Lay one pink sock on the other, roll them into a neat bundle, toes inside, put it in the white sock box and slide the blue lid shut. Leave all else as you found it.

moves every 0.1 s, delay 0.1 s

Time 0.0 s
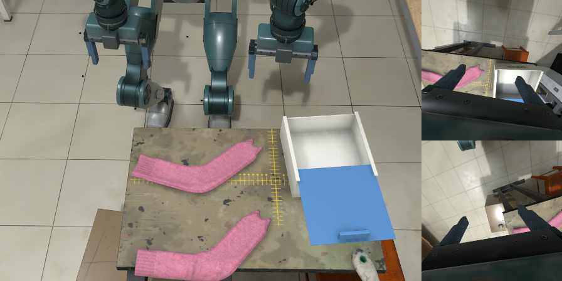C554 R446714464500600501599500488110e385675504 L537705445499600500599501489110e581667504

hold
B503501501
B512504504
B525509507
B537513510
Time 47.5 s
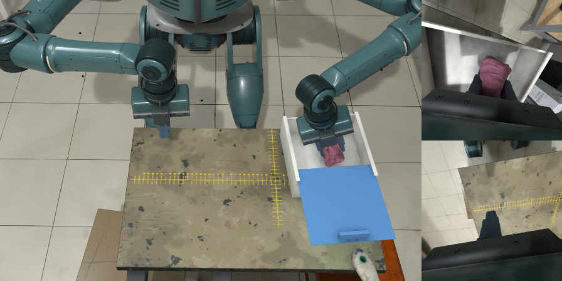C554 R473718416500600500600500508000e402672436 L570742421534594503594466508032e611673461

L500497499500500500530
L499494499e499495499
L498491500e499493499
L497489500
L497484500
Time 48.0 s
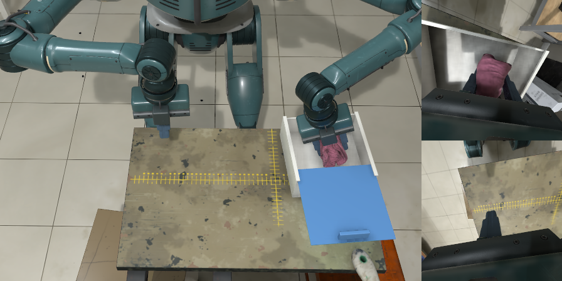C554 R473718416500600500600500508000e402672436 L569739421534594503594466508054e611671461

L496478500
L495472500
L494468499
L496467499
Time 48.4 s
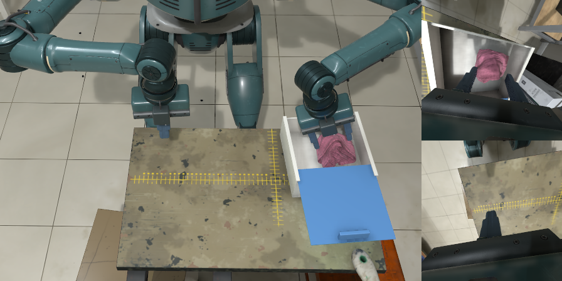C554 R473718416500600500600500508000e402672436 L568730421534594503594466508062e610668461

L499470499
L501479500
L500488500
L500495500
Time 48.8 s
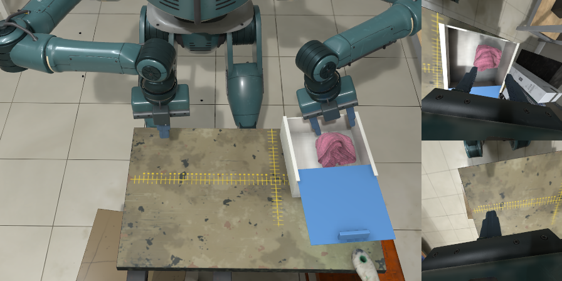C554 R473718416500600500600500508000e402672436 L567718421534594503594466508062e610664461

hold
hold
hold
L503506501499500505466
L505512501499500511500
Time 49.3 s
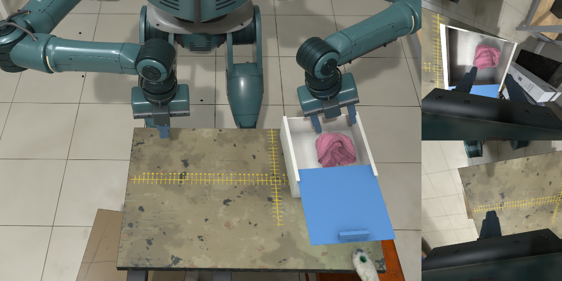C554 R473718416500600500600500508000e402672436 L567717421533594503594467507062e611664463

L507516502499500514500
L507518502499500515500
L506520502499500513500
L504521501499500510500
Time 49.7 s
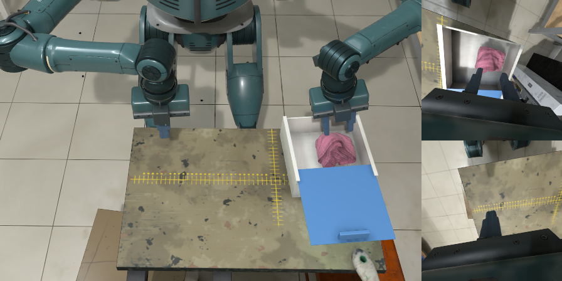C554 R473718416500600500600500508000e402672436 L569723422515599501598485508035e617668470

L500523501499500507500
L499523501500500505500
L498521501
L498519500
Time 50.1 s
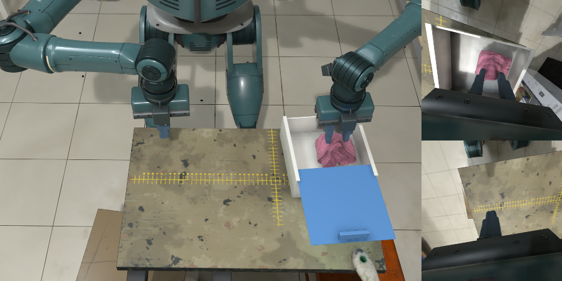C554 R473718416500600500600500508000e402672436 L570734422503600501600497508028e619673475

L497514500e498501497
L497508500e500498499
L499495500
L500482500
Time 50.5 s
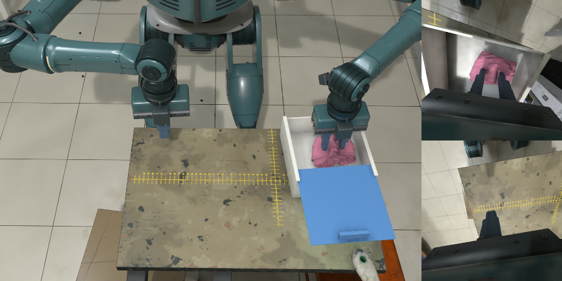C554 R473718416500600500600500508000e402673436 L569739422503600501600497508028e619672475

L500472499500500501500
L500467498
L501467497500500502500
L500470497500500502500
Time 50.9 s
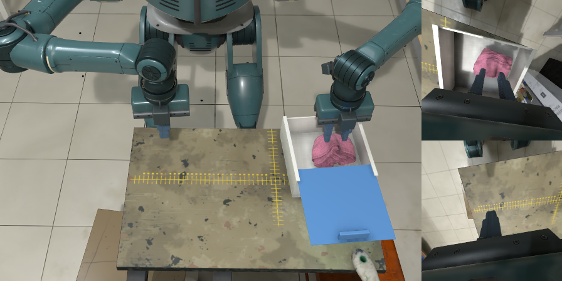C554 R473718416500600500600500508000e402673436 L569728422502600500600498508028e619670475

L500482499500499502500
hold
L501500500500500500500
hold
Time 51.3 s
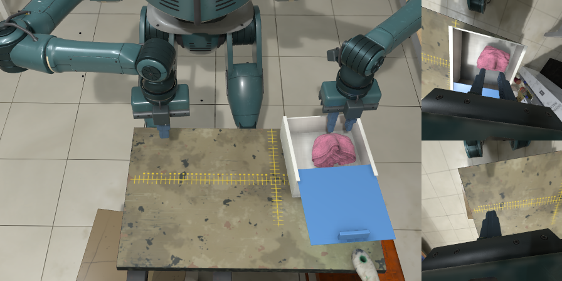C554 R473718416500600500600500508000e402673436 L569720421499600500600501508028e619669476

L500500497500500500486
L500498485499500500500
R502500501 L501496471
R514500507499499498500 L502495458498500500500e486493474
